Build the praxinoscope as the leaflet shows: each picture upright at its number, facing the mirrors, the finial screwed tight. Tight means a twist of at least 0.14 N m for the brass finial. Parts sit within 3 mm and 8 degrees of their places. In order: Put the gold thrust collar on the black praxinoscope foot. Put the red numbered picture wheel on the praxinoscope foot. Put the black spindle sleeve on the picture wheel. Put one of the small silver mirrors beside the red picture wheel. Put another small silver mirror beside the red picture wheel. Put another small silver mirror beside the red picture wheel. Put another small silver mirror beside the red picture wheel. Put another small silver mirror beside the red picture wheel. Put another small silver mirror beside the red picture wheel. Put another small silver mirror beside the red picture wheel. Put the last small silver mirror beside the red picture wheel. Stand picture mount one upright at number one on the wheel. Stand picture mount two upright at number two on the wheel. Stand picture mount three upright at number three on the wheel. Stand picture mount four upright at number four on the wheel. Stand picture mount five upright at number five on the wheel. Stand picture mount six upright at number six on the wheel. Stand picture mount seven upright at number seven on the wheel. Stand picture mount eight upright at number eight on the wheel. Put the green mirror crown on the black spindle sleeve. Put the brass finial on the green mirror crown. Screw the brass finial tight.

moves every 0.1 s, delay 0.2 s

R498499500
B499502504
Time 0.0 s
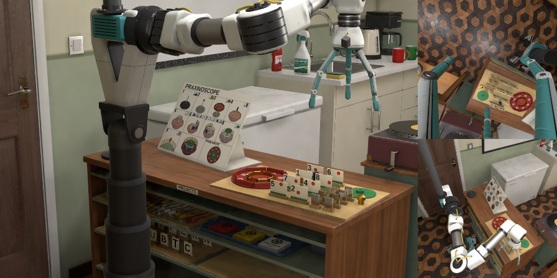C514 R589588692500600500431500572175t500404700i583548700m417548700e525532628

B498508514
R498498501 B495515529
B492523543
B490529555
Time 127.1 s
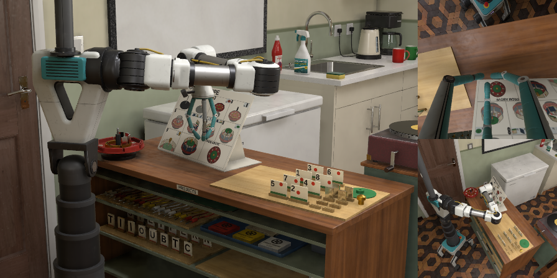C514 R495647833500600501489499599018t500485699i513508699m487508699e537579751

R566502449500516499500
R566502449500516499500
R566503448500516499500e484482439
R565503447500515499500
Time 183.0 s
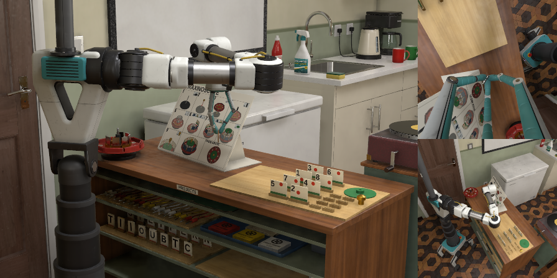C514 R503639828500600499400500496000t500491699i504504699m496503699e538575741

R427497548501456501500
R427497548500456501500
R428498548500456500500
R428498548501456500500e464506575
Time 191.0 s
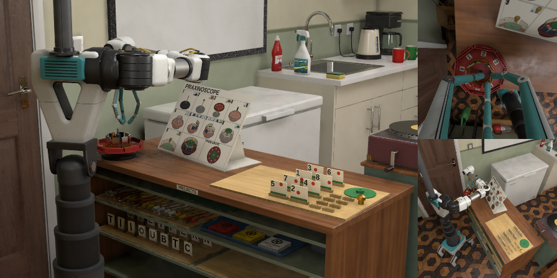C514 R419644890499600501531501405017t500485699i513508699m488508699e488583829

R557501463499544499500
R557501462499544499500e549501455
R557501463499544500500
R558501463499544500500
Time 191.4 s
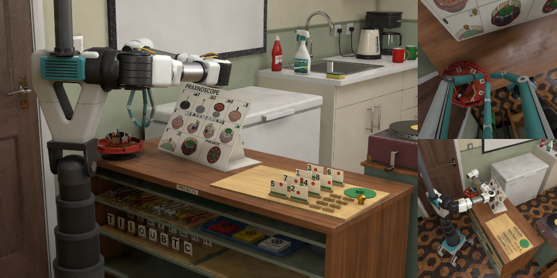C514 R438645878499600501484501401017t500485699i513508699m488508699e505585816

R558502463499544500500
R558502462499544500500
R557502463499544500500
R557501463499544500500
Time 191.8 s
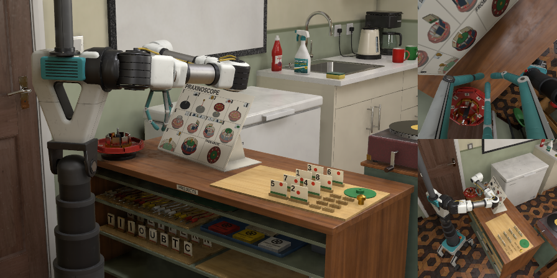C514 R456646866500600501440500420017t500485699i513508699m488508699e519585800

R557502463499544499500
R557501463499544499500
R557502463499544499500e523489437
R557502463500544500500
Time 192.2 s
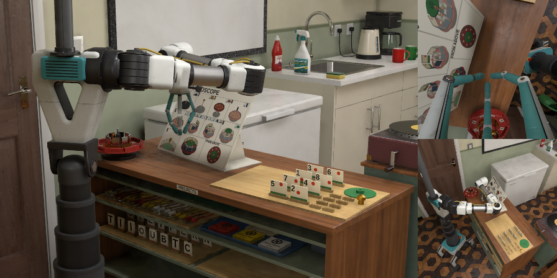C514 R474647855499600501410500457017t500485699i513508699m488508699e530585782

R558502463500544500500
R557502463500544500500
R558502463499544500500
R557502463499544500500
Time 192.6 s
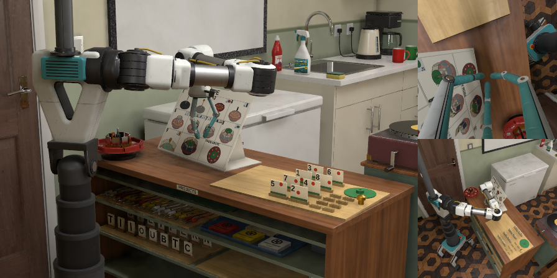C514 R493648843500600501400500504017t500485699i513508699m488508699e536582762

R558502463500544499500
R558502463500544499500
R558502462500544499500
R558502463500544500500
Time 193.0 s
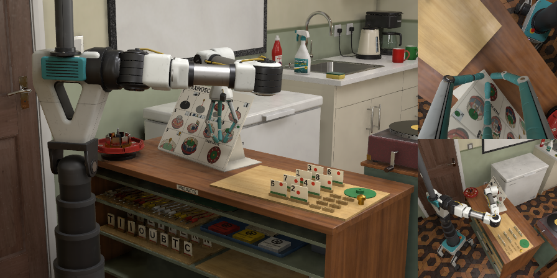C514 R511649831499600500414499550017t500485699i513508699m488508699e538578743

R557503463500544500500
R558503463500544500500
R557503463500544500500
R558503463500544499500
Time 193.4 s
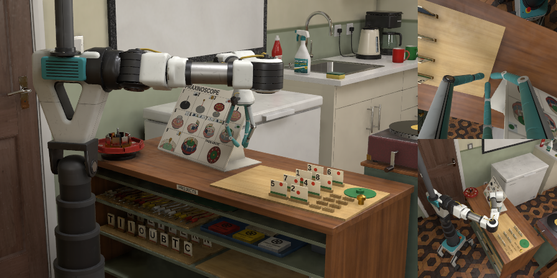C514 R530650819500600500447499585017t500485699i513508699m488508699e536573727

R558502463500544499500e493492473
R558503463499544499500
R557503462500544500500
R557504462500544500500
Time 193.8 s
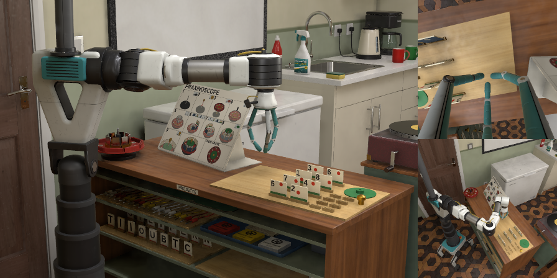C514 R548652807500600500493500600017t500485699i513508699m488508699e533569717

R555504464500542499500
R551505467500538499500
R540509474500531499500
R528514481500522499500
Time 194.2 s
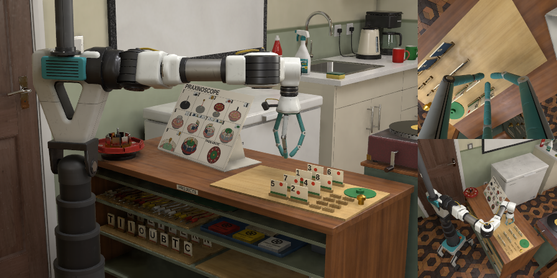C514 R566653796499600500540500592017t500485699i513508699m488508699e531567711

R515519488500513499500
R507520494
R501519498
R499516499
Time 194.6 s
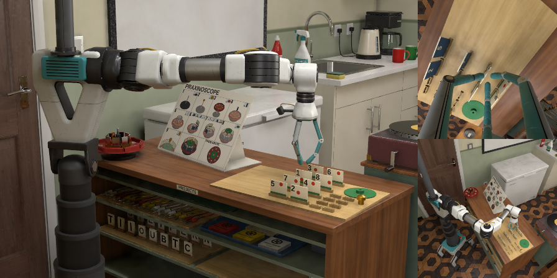C514 R577657788500600500564500577017t500485699i513508699m488508699e531566710

R499513499500500500500
R499510500
R499508500
R498506500
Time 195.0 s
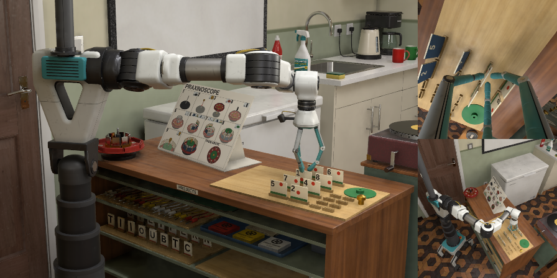C514 R578663788500600500565500576017t500485699i513508699m488508699e531567711

hold
R498501499
hold
hold
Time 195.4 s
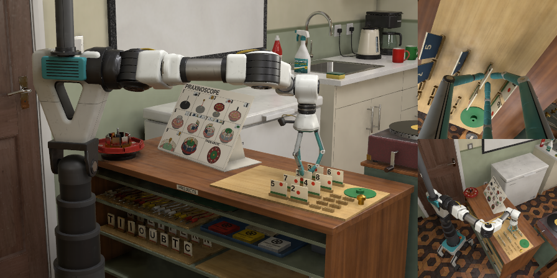C514 R578666788500600500565500576017t500485699i513508699m488508699e532567711

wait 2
R498498499t500505500i496497500m503498500
hold
R497498499t500505500i496498500
R498497499t500505500i496498500m503498500
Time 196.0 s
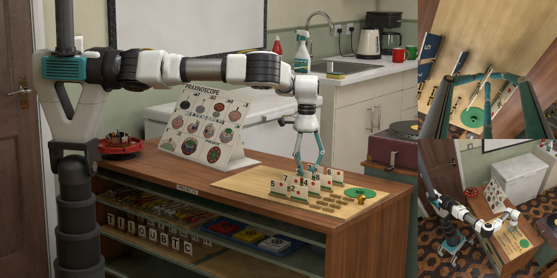C514 R578666788500600500565500576015t500486699i512507699m488507699e532567711

R498492499i496498500
R499484499t500499500i500499500m503498501
R498470499t500499500m504497501
R498457500m504497500e498502494
